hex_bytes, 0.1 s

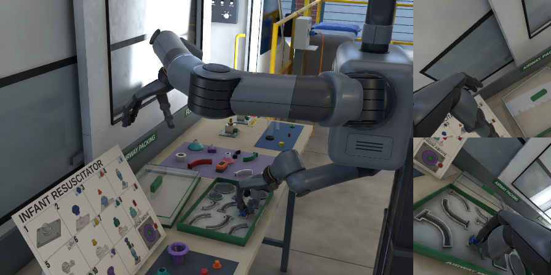R 146 744 1295, -8 100 6, -84 -10 54, 0, tips 17 38 123, 24 56 125, 6 54 124, -13 42 56. L -143 443 1234, 0 100 0, 97 0 -23, 96, tips 17 13 122, 29 -106 123, 6 -107 125, -18 -107 121. Camera 1624, 1 37 93, 100 -3 0

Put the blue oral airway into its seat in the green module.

800800800800800800FCD80080080080081C80180081A800800800800800800800800800800000800800800800800800800800800800800800
